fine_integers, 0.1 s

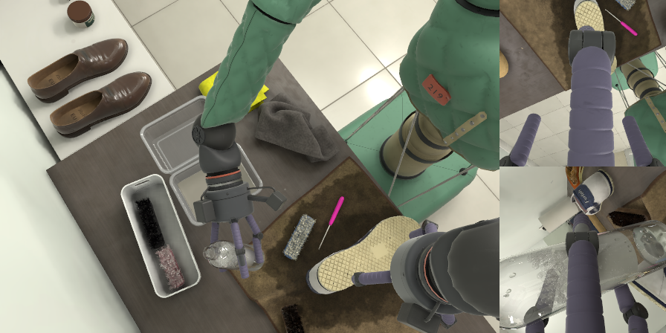R 709 17 908, 36 86 -35, -10 -34 -93, 66. L 547 158 1107, 0 0 -100, 0 -100 0, 102. Camera 722 55 1706, -16 -22 -96, -82 57 0
70935,1704,90795,-19142,3397,-2887,6606,54731,15787,110659,-31408,3,24,10199

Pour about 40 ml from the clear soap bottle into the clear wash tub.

74102,3750,90139,-19845,1645,-4379,5237,54736,15761,110660,-31415,-6,18,10200
